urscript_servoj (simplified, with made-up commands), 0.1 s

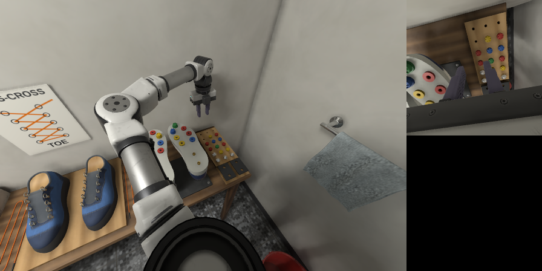R joints -42 105 94 79 74 89 116, 831 15 201, 0 0 -100, 45 -89 0, 33. Torso joints 660. Base. Camera 251 2 641, 70 1 -72, 2 -100 0
servoj([-0.7261, 1.8350, 1.6373, 1.3832, 1.2977, 1.5568, 2.0291])
rq_move(178)
set_torso([0.660])
set_base([0.000, 0.000, 0.0000])

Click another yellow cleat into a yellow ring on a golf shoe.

servoj([-0.6303, 1.7839, 1.6805, 1.3119, 1.3379, 1.5175, 2.0119])
